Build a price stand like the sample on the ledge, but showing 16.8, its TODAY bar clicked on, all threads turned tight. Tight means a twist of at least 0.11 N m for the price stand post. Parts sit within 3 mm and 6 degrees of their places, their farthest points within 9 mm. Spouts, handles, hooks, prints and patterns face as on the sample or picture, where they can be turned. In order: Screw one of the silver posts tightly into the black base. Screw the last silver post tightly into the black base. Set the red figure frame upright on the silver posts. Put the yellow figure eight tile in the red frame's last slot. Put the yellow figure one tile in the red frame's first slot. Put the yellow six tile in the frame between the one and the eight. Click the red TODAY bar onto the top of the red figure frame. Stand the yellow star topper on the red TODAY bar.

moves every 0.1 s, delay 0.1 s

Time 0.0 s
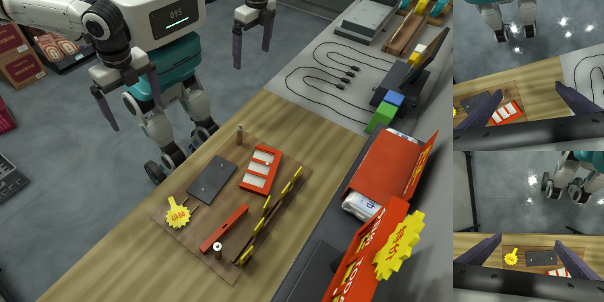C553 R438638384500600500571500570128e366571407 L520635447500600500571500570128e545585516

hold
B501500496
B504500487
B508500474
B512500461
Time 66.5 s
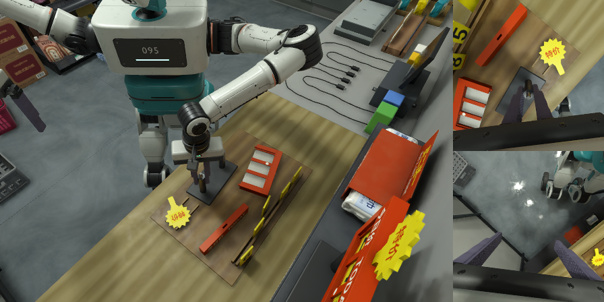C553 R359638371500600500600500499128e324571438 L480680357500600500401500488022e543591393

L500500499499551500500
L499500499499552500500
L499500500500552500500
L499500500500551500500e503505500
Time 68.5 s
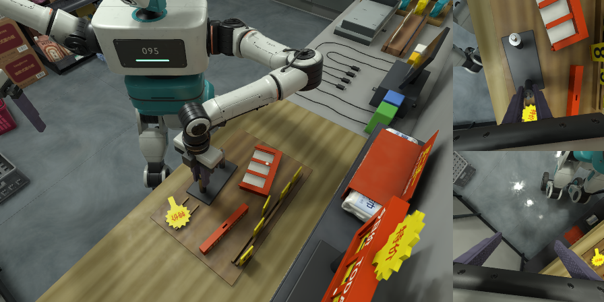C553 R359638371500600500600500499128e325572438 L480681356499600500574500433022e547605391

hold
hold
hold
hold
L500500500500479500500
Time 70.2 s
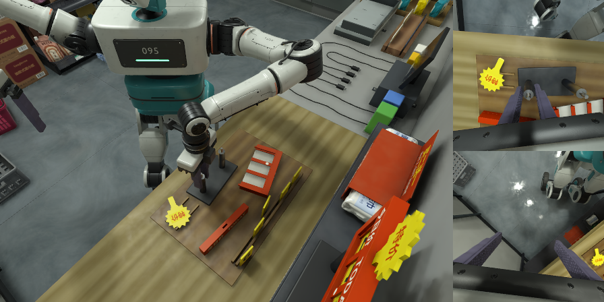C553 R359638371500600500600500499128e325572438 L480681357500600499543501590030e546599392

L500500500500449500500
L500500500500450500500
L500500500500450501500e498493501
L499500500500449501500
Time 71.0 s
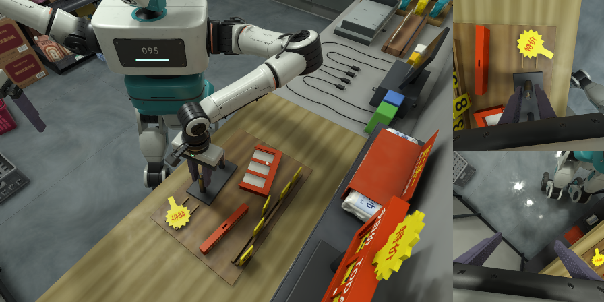C553 R359638371500600500600500499128e324571438 L480681357500600499408500538030e544594392

L500500500500490500500
hold
L500499500500500500497
L500499500500500500496
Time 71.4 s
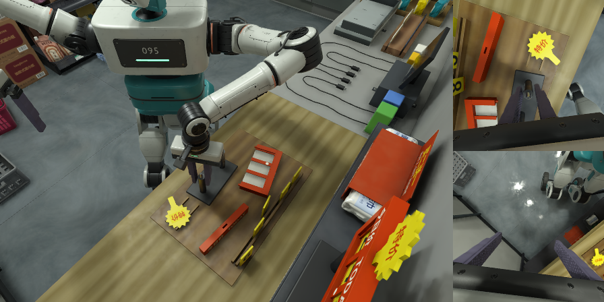C553 R359638371500600500600500499128e325572438 L480681357500600500402500522030e543592393

hold
hold
L500500500500501500497
hold
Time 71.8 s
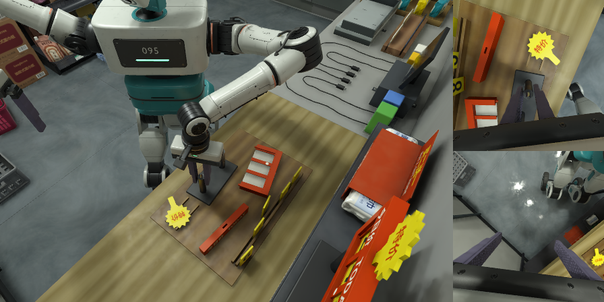C553 R359638371500600500600500499128e325572438 L480680357500600500402500522023e543592393

L500500500500500500497
hold
hold
hold
L500501500500523500500
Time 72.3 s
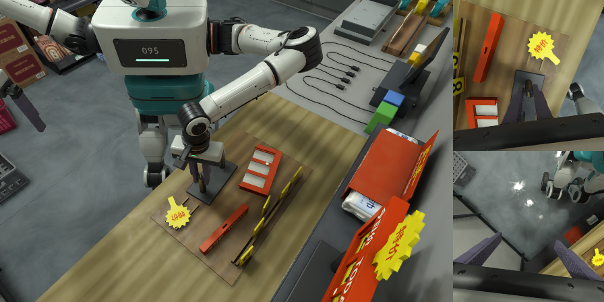C553 R359638371500600500600500499128e325572438 L480680357500600500402500522022e543592393

L500501500500546500496
L500501500500554500509e503507499
L499501500500555500500
L499501500500555500500
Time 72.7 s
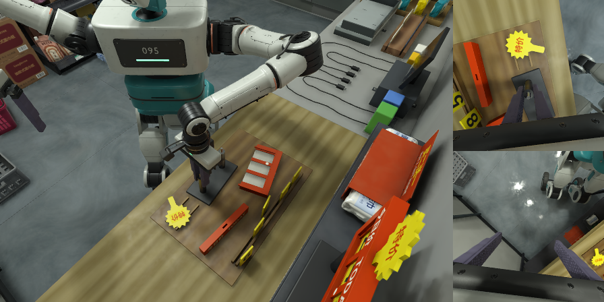C553 R359638371500600500600500499128e325572438 L480680357500600500436500577021e544595392

L499501500500555500500
L499501500500555500500e502506499
L499501500500555500500
L499501500500555500500
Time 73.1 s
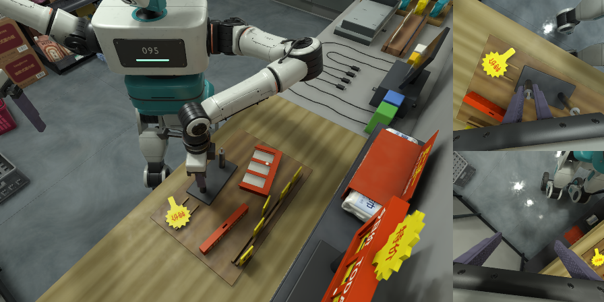C553 R359637371500600500600500499128e325572438 L480681357500600500503500600022e545598392

L499501500499555500500e501505499
L499501500499555500500
L499501500500555500500
L499501501500555500500
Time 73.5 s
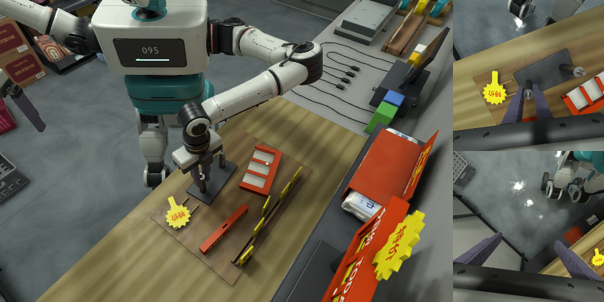C553 R359638371500600500600500499128e324571438 L480681357500600500582500557022e546601391

L500501501499556500500e501503500
L500501499499556500509
L500500499499556500500
L499500499499556500500
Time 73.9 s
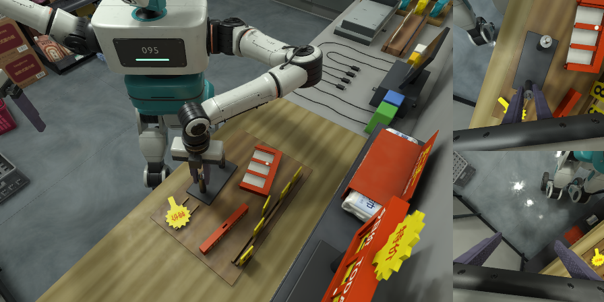C553 R359638372500600500600500499128e324571438 L480681357500600500597500478022e546603391

L499500499499552500500
L499500500500533500500e500501500
hold
hold
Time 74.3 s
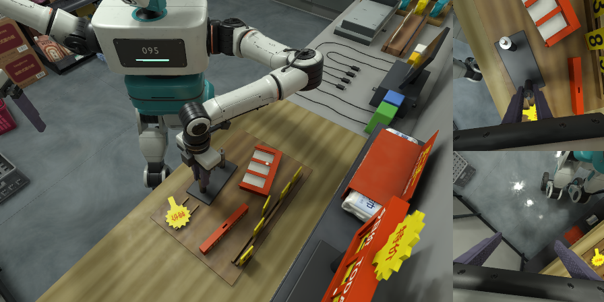C553 R359638371500600500600500499128e324572438 L480681357499600499568500426022e547605391

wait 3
L500500500500500500505
hold
L500501500500501500500
L500501500500503500500
L500501500500505500500
L500501500500507500500
hold
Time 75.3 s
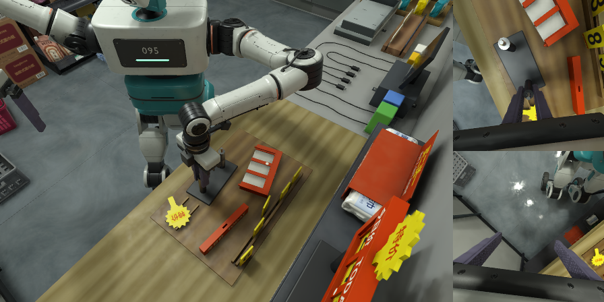C553 R359638371500600500600500499128e325572438 L480681357499600499566500425021e547605391

hold
L500501500500503500512
hold
hold
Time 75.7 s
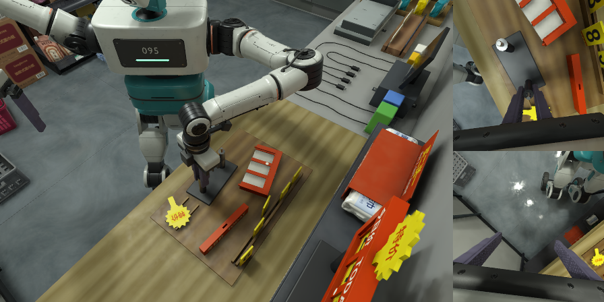C553 R359638371500600500600500499128e325572438 L480681357499600499563500423021e547605391

hold
hold
hold
L500492500
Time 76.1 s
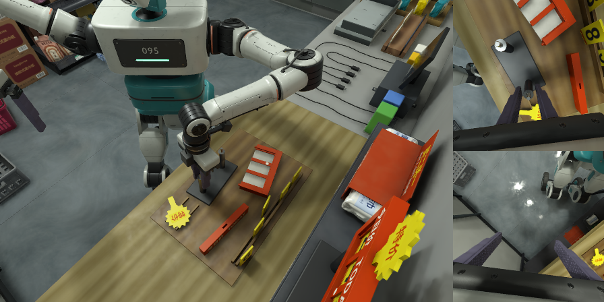C553 R359638371500600500600500499128e325572438 L480681357499600499562500422033e547605391

L500482500
L500468500500499499500
L502458501500496499540
L508462503498487497540e500477508
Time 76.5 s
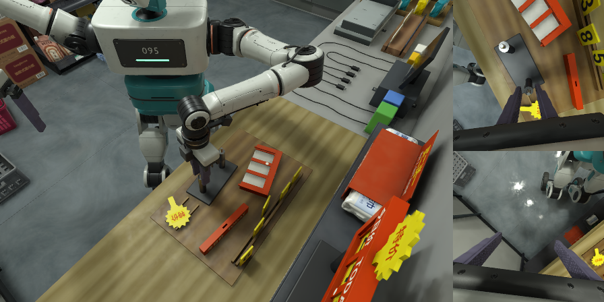C553 R359638371500600500600500499128e325572438 L480673357500600499562500422033e547602392

L517473506497478494540
L526488510496471493540
L533500512494467492540
L536507513492465492524
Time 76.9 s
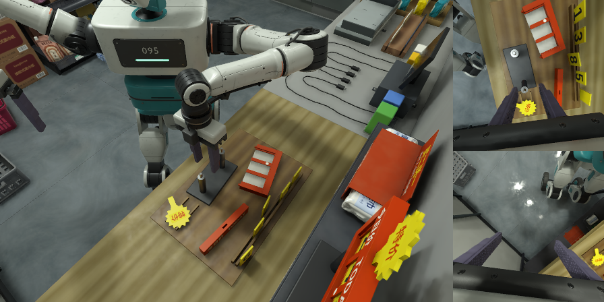C553 R359638371500600500600500499128e325572438 L487661359508600496582491444061e549594396

L534510513491465493500
L534511513490465493500e513499513
L534512512488465493500e512498513
L534511512487466494500e512501513
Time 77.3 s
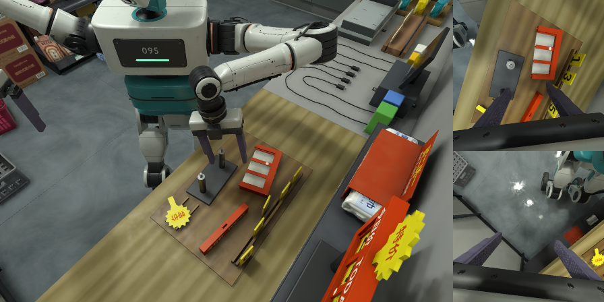C553 R359638371500600500600500499128e324572438 L502665365522597490597477495085e556594402

L534511513486466495500e513504513
L534511513484466495500
L533513513483467496500
L531516512482468496500
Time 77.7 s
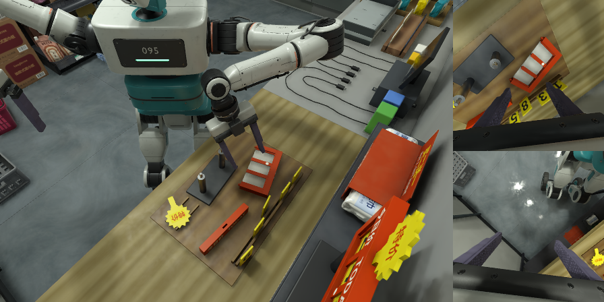C553 R359638371500600500600500499128e324572438 L516669370535592485587474543085e561595408

L528519511481469496500
L523525508481472497500
L517530506483476498500
L509526503489485499500e497511491
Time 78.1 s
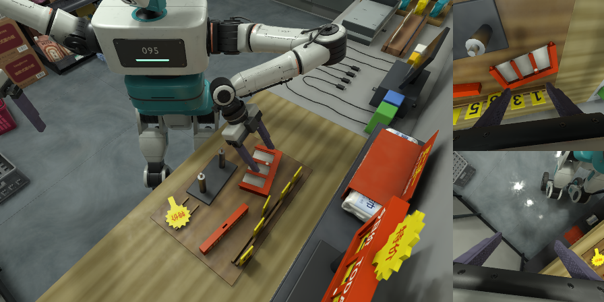C553 R359638371500600500600500499128e324572438 L530679375550584479551491586085e565601411

L503519501496494500500e496505493
L500510500
L500504500
L500501500500500500500
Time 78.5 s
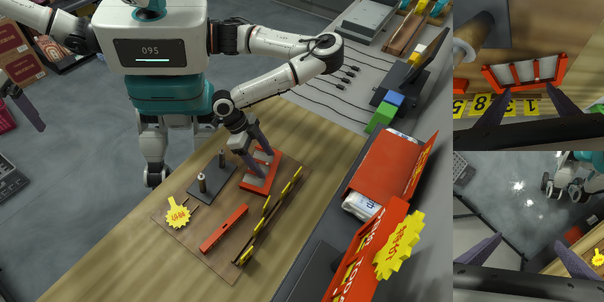C553 R359638371500600500600500499128e324571438 L532687376554582478538500592085e564605407

hold
hold
L500505500
L500512500500500501500
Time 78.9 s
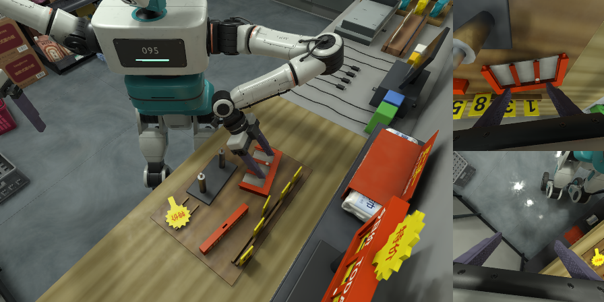C553 R359638371500600500600500499128e324571438 L532688375554582478538500592085e564605407

L500515500
L500513500
L499507500
hold
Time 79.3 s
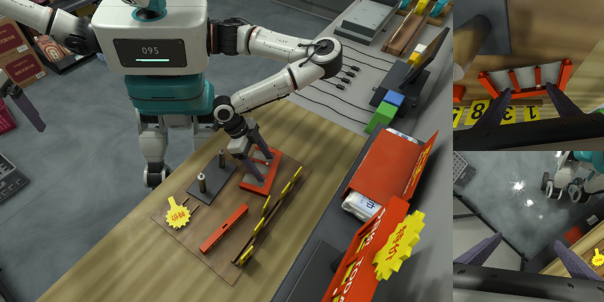C553 R359638371500600500600500499128e324571438 L532693375553582478538500593085e564607406

L500500500
L500500500500500500472
hold
hold
hold
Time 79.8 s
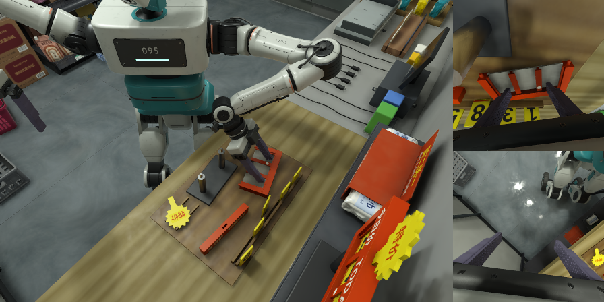C553 R359638371500600500600500499128e324571438 L532694375553582478538500593077e563608406

hold
hold
hold
L500500500500500500490
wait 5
L501492500
L500481500499498500500
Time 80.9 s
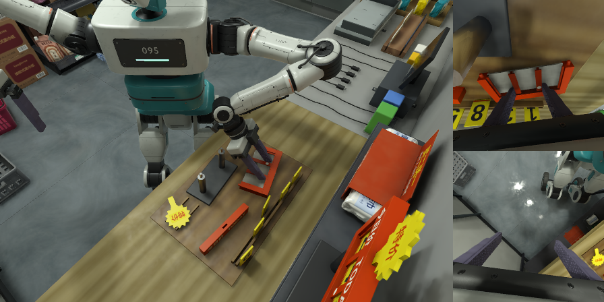C553 R359638371500600500600500499128e324571438 L532694375553582478538500593064e563608406

L498468500495491503500
L496459501491483506500
L493459503487475508500
L490464503485469509500e499486504
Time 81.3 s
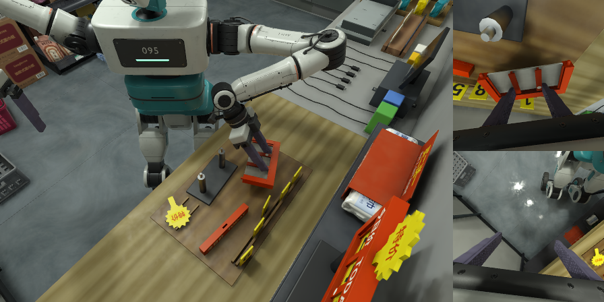C553 R359638371500600500600500499128e324571438 L531679376551584480520511597064e566604410

L487468504485466511500e497484503
L484469505486466511500e495479503
L481471505486466510500e491475501
L478473505486465509500e488474499
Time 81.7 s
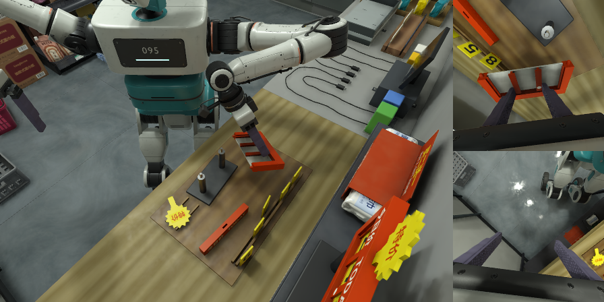C553 R359638371500600500600500499128e324571438 L525664378546588486467532589064e565596412

L477474504486465508500e483469499
L476475503484466506500e480469497
L476476502482466503500e476472494
L476477499480467502500e472473493
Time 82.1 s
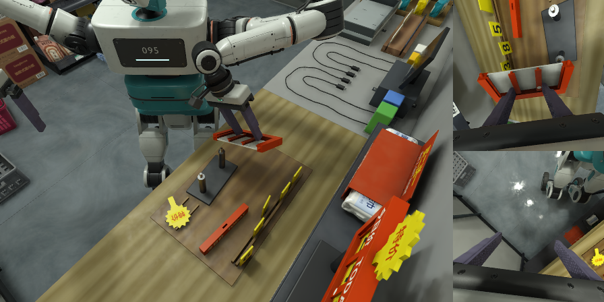C553 R359637371500600500600500500128e325571438 L516654380542590488429541557064e558583412

L476479495478469500500e468473492
L476480491476470499500e463473492
L476485487474471498500e458474492
L477491484472473498500e454477491
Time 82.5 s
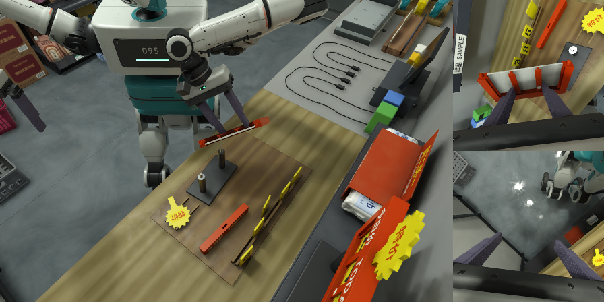C553 R359638371500600500600500499128e325572438 L504644377550584480414551495064e543571408

L476499485470475499500
L476506487469476500500
L477512490468477501500
L479517493469479503500
